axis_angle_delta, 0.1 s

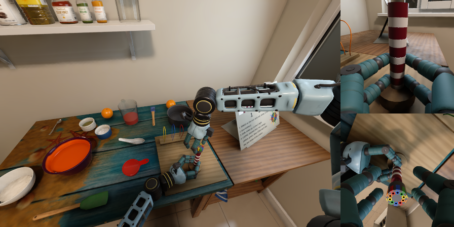R 429 -199 943, 0 0 -100, 56 -83 0, 44, tips 19 -30 131, 19 30 131, -19 30 131, -19 -30 131. L 411 -205 820, 31 -95 -1, -95 -31 0, 14, tips 18 15 130, 19 -15 130, -19 -15 131, -19 15 130. Base. Camera 135 -20 1388, 74 -17 -64, -22 -97 0

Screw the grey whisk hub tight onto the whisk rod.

right position: -0.8 0.6 0.0; rotation: 0.00 0.00 1.00 34.0; gripper: 4.4; middle: 0.0 -0.1 0.0; ring: 0.0 0.0 0.0
left position: 0.0 0.0 -0.3; rotation: 0.91 0.37 0.20 0.2; gripper: 0.1; thumb: 0.0 -3.6 -2.4; index: 0.0 5.0 -5.7; middle: 0.0 5.0 -5.4; ring: 0.0 -5.1 -5.3
base: 0.0 0.0 0.0
